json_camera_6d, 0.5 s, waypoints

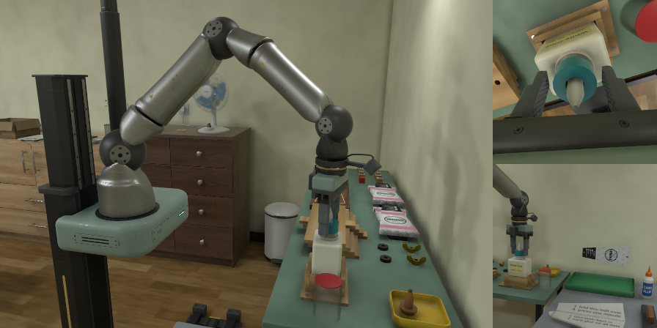R 183 134 802, 0 97 23, -50 20 -84, 58. Camera 466, 0 -97 -23
{"arm": {"position": [0.183, 0.134, 0.802], "rotation": [0.865, 0.114, -0.489, -0.502, 0.201, -0.841], "gripper": 0.058}}

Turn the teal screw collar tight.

{"arm": {"position": [0.183, 0.135, 0.802], "rotation": [0.959, 0.064, -0.276, -0.284, 0.222, -0.933], "gripper": 0.058}}
